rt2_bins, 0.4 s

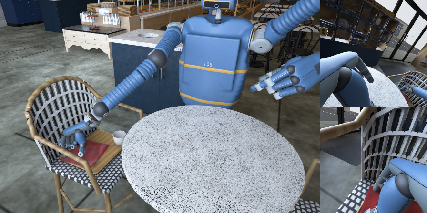R 917 -505 509, 33 5 -94, 17 -98 0, 40, tips 27 29 198, 26 121 200, 11 70 120, -19 64 107. L 681 345 1018, -14 -81 -57, -99 17 0, 54, tips 27 -20 198, 27 -130 200, 11 -70 120, -18 -65 107. Camera 1571 354 1345, -79 -39 -48, -45 90 1

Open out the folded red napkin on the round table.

0 128 129 125 128 128 128 192 128 131 128 128 126 128 128 128 128 128 128 128 128 128 128 128 128 128 166 128 128 128 128 128 128 128 128 128 128 128 128
